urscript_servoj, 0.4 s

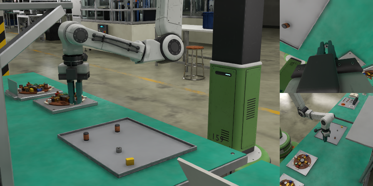R joints -62 15 70 103 -15 -108 -61, 717 -43 92, 0 0 -100, 76 -65 0, 14. Torso joints 602. Base. Camera 1264 1003 411, -60 -76 -25, -78 62 -1
servoj([-1.0767, 0.2590, 1.2167, 1.8061, -0.2553, -1.8911, -1.0721])
rq_move(218)
set_torso([0.602])
set_base([0.000, 0.000, 0.0000])

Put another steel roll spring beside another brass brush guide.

servoj([-0.7603, 0.2268, 1.1189, 1.8063, -0.2173, -1.8958, -1.5601])
rq_move(255)
set_base([0.000, 0.000, -0.0003])
